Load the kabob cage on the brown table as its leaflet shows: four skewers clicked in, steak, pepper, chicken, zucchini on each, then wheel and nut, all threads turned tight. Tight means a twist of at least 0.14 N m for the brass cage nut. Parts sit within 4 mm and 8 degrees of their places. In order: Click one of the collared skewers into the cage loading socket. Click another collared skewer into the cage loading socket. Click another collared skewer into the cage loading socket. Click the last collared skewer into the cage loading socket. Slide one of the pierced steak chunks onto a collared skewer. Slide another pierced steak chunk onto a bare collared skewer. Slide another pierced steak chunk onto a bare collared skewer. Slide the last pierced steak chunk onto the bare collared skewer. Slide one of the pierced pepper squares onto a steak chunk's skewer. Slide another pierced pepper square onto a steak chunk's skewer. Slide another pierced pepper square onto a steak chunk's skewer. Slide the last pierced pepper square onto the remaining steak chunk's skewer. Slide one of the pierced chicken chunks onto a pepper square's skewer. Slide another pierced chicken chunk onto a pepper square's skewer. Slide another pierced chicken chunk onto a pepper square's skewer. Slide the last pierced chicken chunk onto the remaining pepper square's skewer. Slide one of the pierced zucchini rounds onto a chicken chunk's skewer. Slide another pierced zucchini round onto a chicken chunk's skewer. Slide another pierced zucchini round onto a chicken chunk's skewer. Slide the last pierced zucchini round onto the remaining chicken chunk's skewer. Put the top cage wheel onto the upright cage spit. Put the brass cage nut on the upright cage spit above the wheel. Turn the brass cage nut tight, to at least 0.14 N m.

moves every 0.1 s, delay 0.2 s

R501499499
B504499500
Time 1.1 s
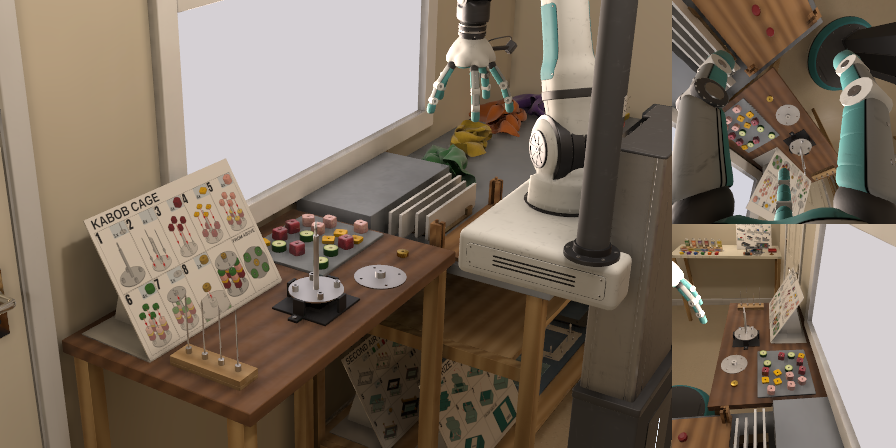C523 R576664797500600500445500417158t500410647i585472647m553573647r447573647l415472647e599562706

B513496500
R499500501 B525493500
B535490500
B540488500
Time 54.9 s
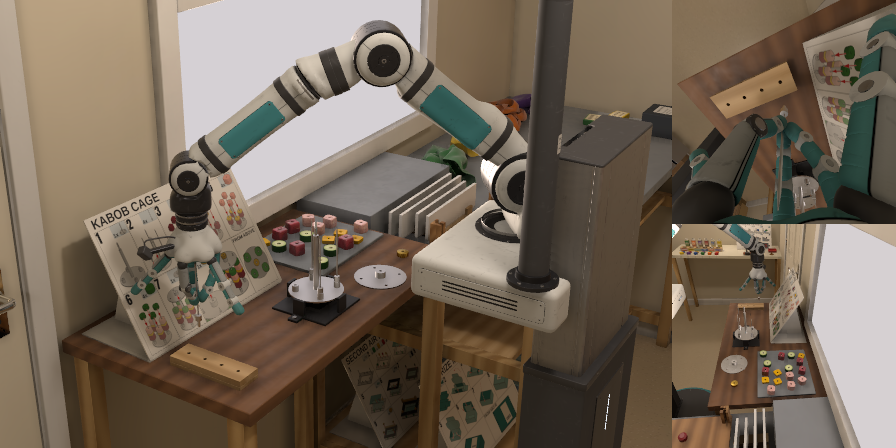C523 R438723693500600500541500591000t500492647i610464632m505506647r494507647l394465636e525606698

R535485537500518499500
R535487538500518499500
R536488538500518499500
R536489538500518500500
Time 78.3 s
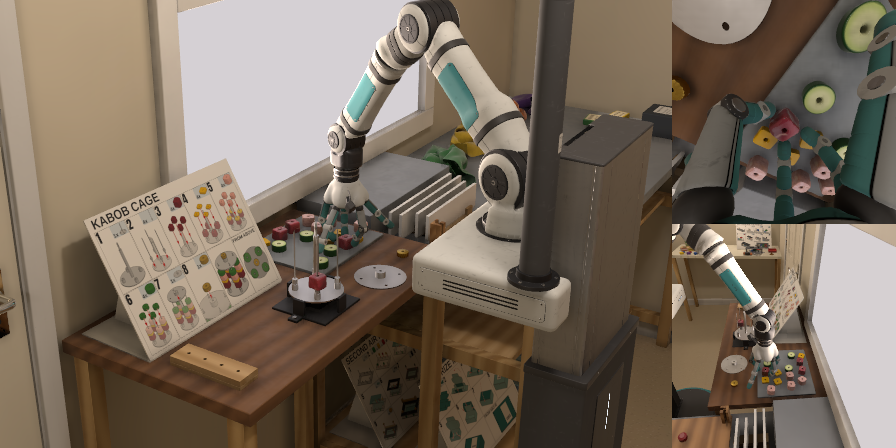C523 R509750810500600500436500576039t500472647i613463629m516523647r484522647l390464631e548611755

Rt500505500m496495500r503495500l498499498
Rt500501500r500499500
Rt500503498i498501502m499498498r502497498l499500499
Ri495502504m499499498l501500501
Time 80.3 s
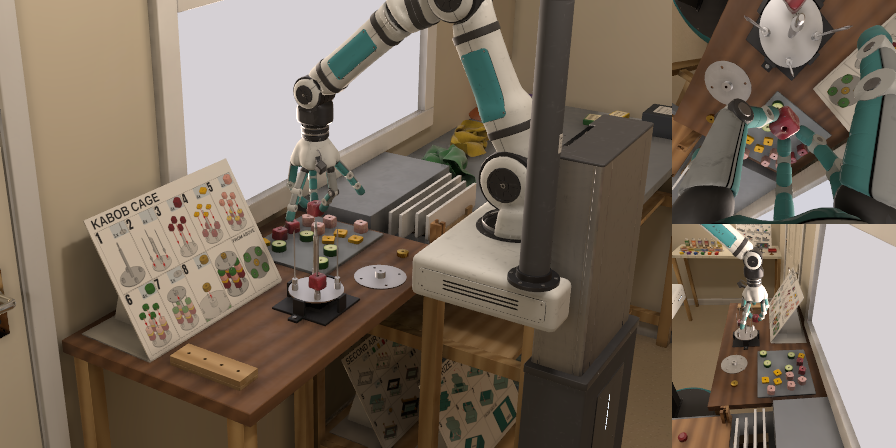C523 R489708763500600501431500572030t500477646i604466636m513518646r487518647l396466637e560586718

R485487461
R489491471500499501500
R494495483
R499498494499499500500
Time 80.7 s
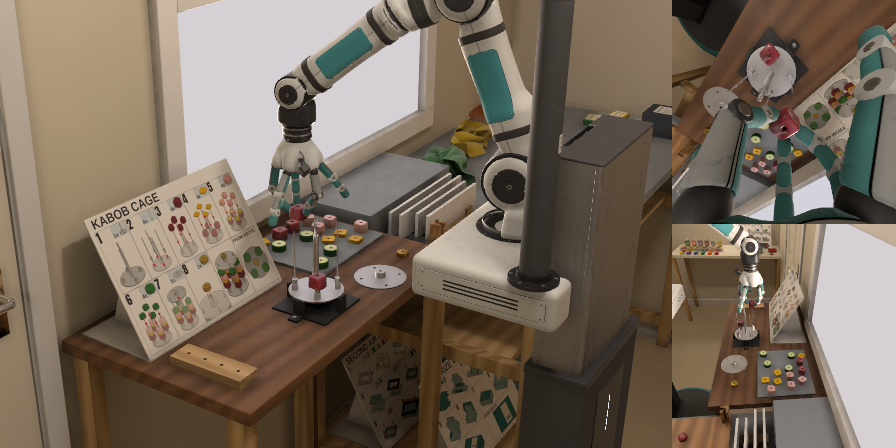C523 R481703744501600501429500570030t500477646i604466636m513518646r487518647l396466637e561585711

R501499500
hold
hold
hold
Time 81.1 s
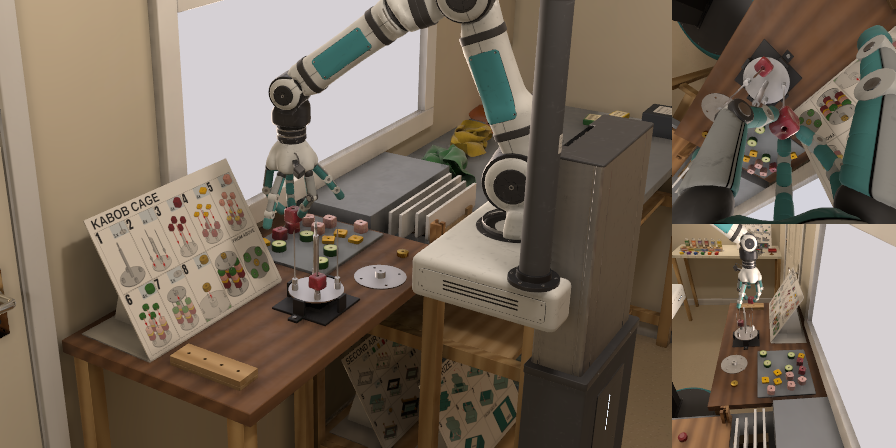C523 R480702741500600500428500570030t500477646i604466636m513518646r487518647l396466637e561585711

hold
R502499501
hold
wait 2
R502505502
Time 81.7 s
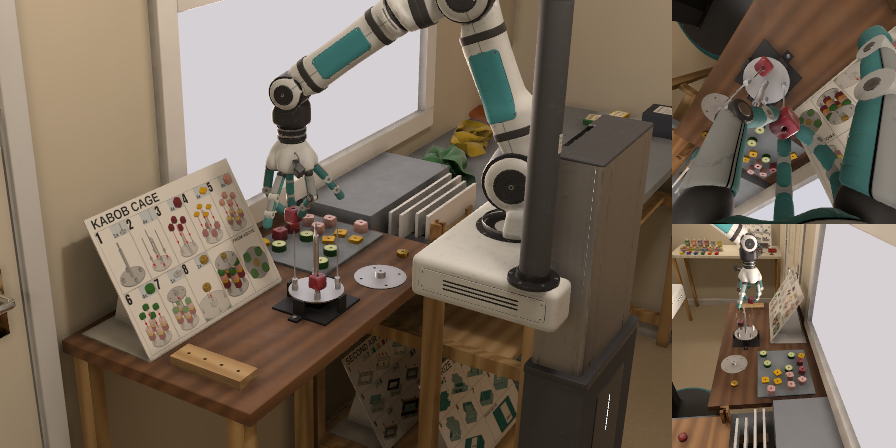C523 R480702741500600500428500570030t500477646i604466636m513518646r487518647l396466637e561585711

R503512504
R503514503
R502513501
R501515500
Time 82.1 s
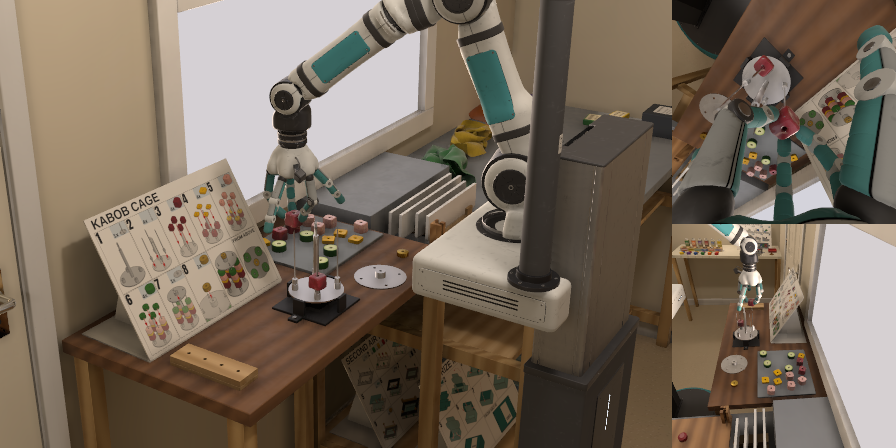C523 R481707742500600500428500570030t500477646i604466636m513518646r487518647l396467637e559586712

R501519500
R501528500500500498500
R500536500501500495500
R500541500501500493500
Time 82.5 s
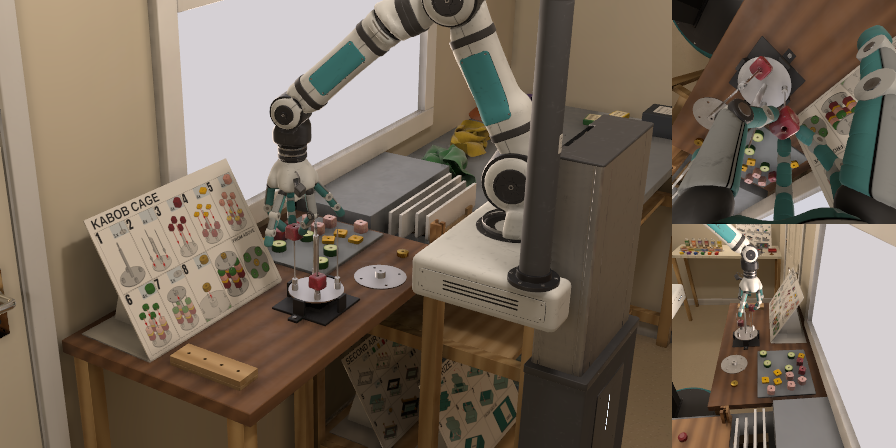C523 R480716742502600500428501570030t500477646i604466636m513518646r487518647l396466637e553588714

R500539501500500494500
R501532501500500497500
R502522500
R502511499
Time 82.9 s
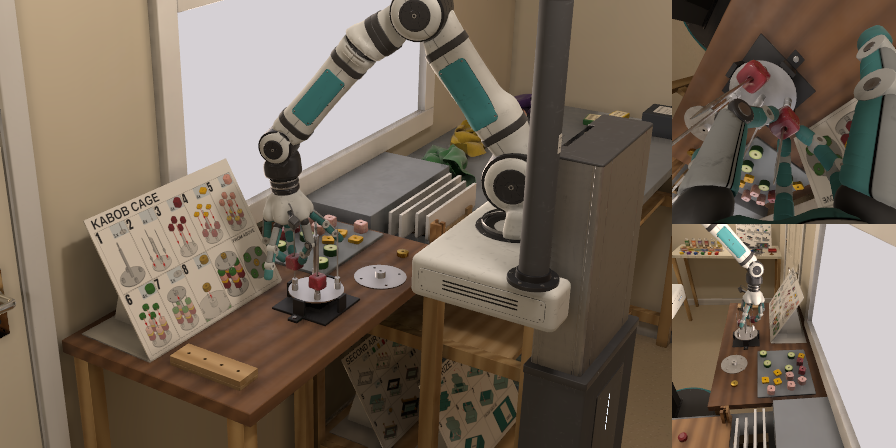C523 R480733742511599500429507570030t500477647i604466636m513518646r487518647l396467637e540596718

hold
Ri500500501m499499499r502498498
hold
Rt500502499r502498499
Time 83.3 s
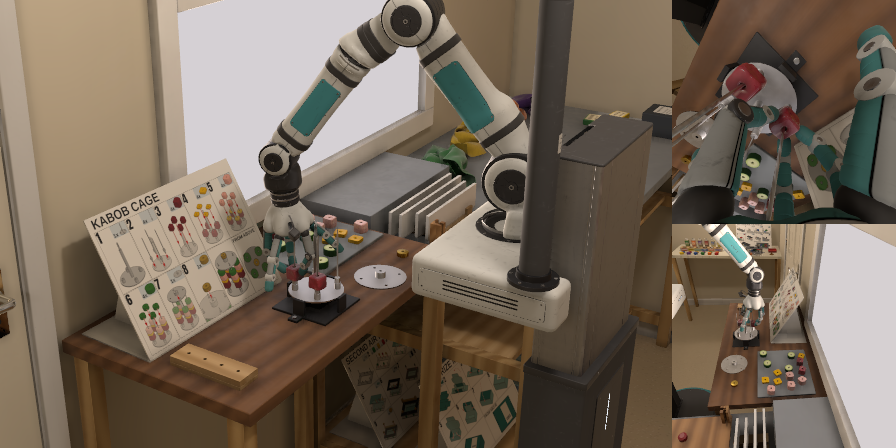C523 R480736742510599501429507570029t500477647i604466636m513518646r487518647l396467637e538598719

R501499501500500499500t500501500i499500500m500499500r500499500
R501499501500500498500t500499500i502499498m500500501r499500500
Ri501500499m501501500r499500500
Rt500499500i500500499r499501500
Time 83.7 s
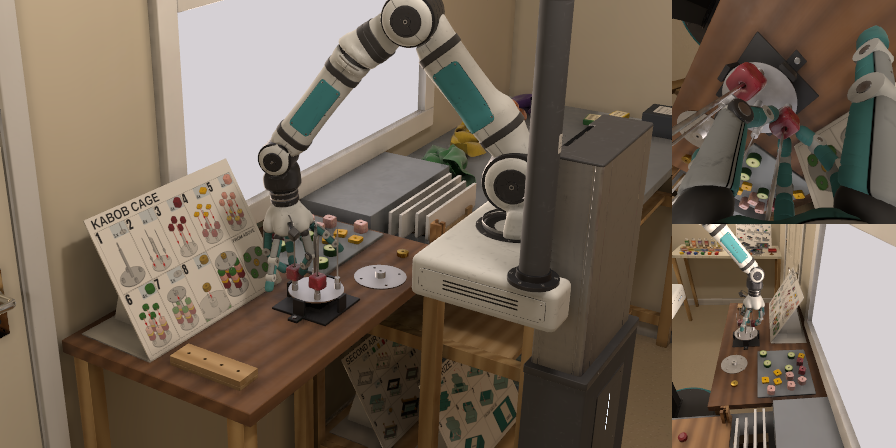C523 R480736742512599501429508570031t500476647i604466637m514518646r487519647l396467637e537598719

Rt500499500m501501500
R502497500t500498500m502502500r498502500
R501486500i501500500m501502500r498502500l499500500
R501473500i504499498r498502500l496498496
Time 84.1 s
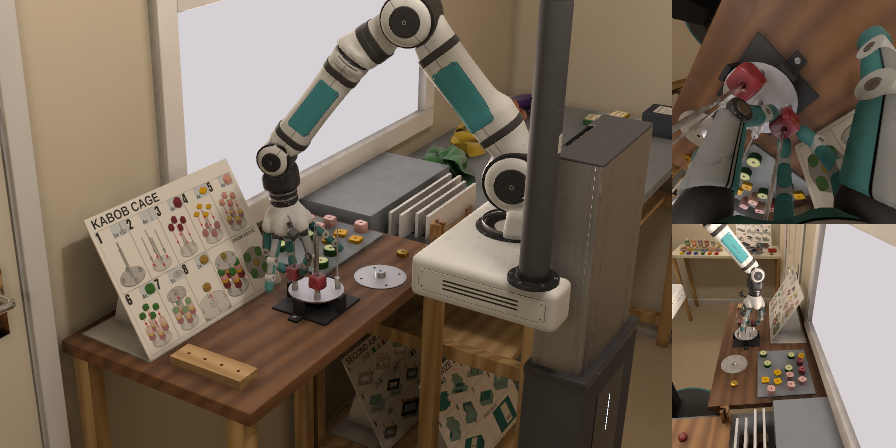C523 R480736742512599501429508570034t500474647i604466636m515520646r486520647l396467637e537598719

R502463500i505498497l494498495
R502459500i506498495l494498494
R501458502l495498496
R500462507i502499498l497499497
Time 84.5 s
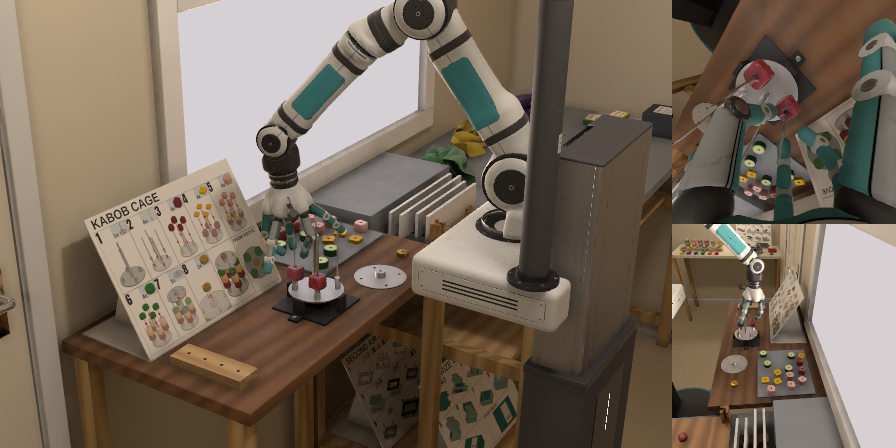C523 R480721742512599501429508570037t500473647i610464632m515521646r484521647l391465632e546592716

R500478524500498500500
R500495542499496501500i504499496
R499504551499495502500l498499498
R499506552499495502500l498499498
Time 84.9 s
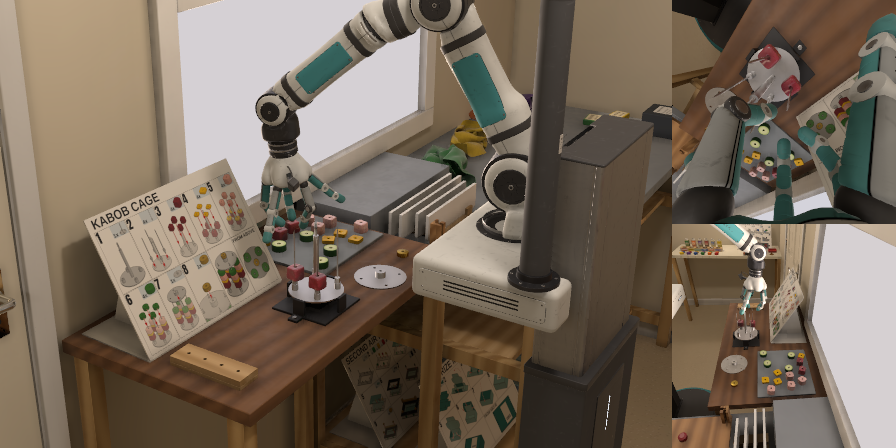C523 R480711752511599501427508567037t500473647i611464631m515521646r484522647l391465633e549591718

R500507551500495502500i504499496
R500508551500494502500i504499496l496499496
R499509551500494502500l496499496
R499510551501495502500
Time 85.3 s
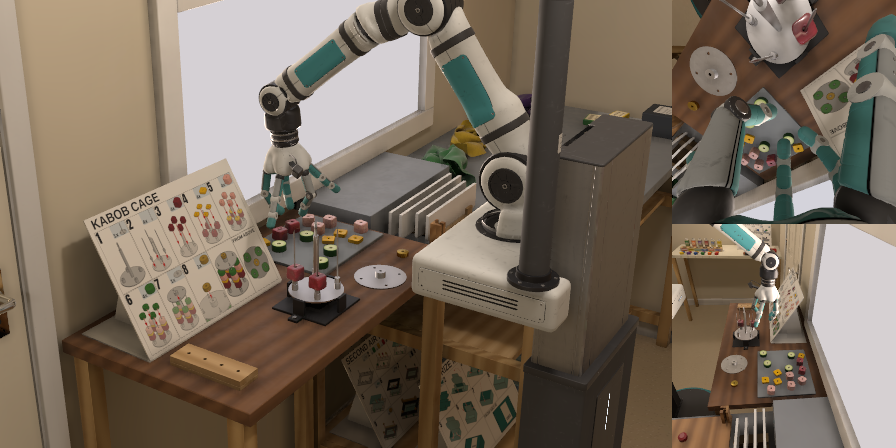C523 R479715775508600500421507561037t500473647i611464631m515521646r484522647l391464633e545596729

R500511550501495503500l497499498
R500511550500495503500
R500512550500495502500l497499497
R499513549500495502500
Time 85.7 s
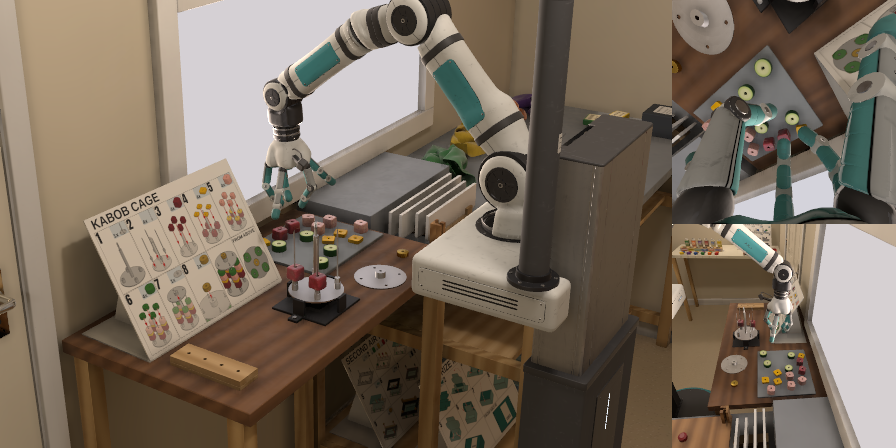C523 R478720797505600500416504554037t500473647i611464631m515521646r484522647l390464631e541604741

R499514549501495502500
R499516548501495502500
R499518545501495503500
R499520541501496503500
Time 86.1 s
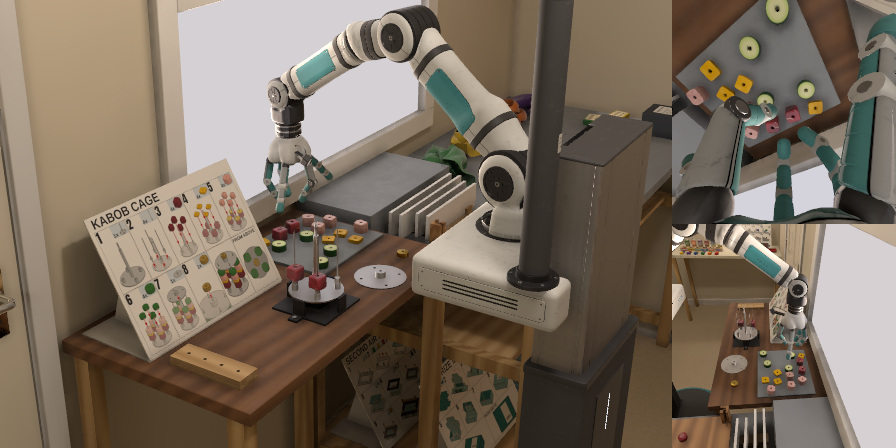C523 R477726819503600499412503548037t500473647i611464631m515521646r484522647l388463630e538617753

R500519529501497502500
R500516516
R501508506
R501502501
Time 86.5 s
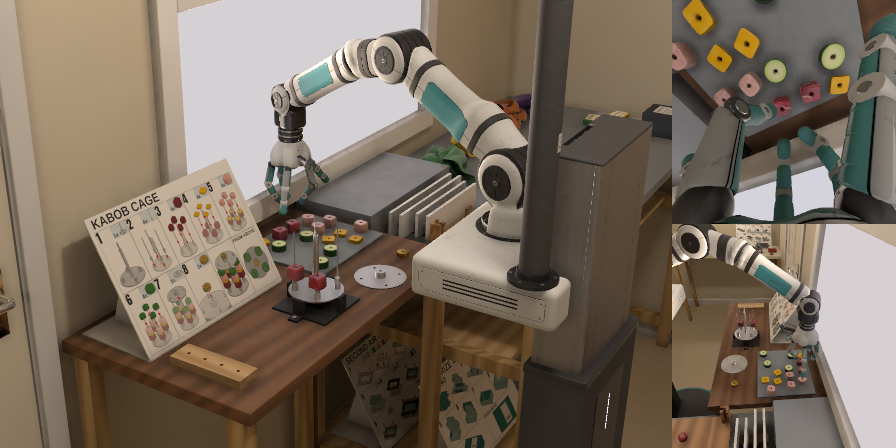C523 R476735832500600500410500543037t500473647i611464631m515521646r484522647l388463629e536629762

R501499499500500500500
hold
hold
hold
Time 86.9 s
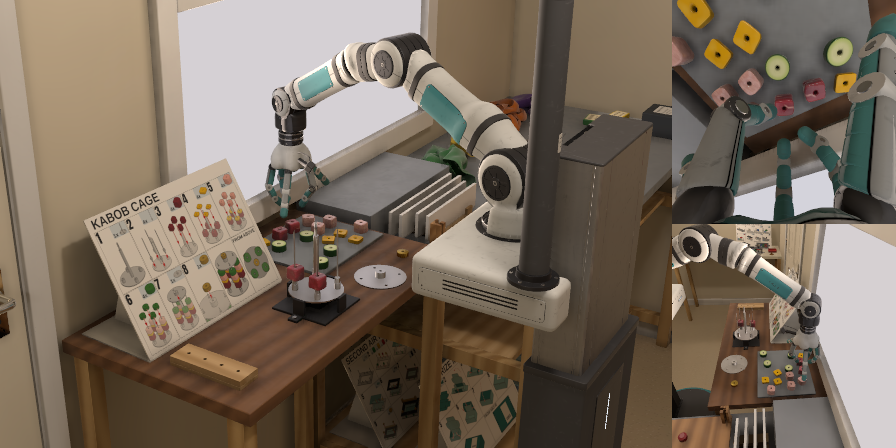C523 R476736833500600500410500543037t500473647i611464631m515521646r484522647l388463629e536630762

hold
R500498499
hold
R500499499
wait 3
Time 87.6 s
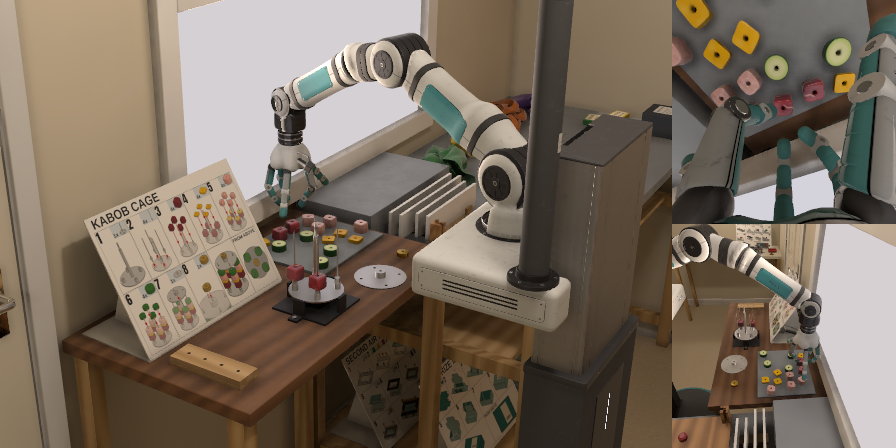C523 R476736833500600500410500543037t500473647i611464631m515521646r484522647l388463629e536630762

R501509500t500497500m502503500r498503500
R501519500
R502525500
R502524500
R501520500
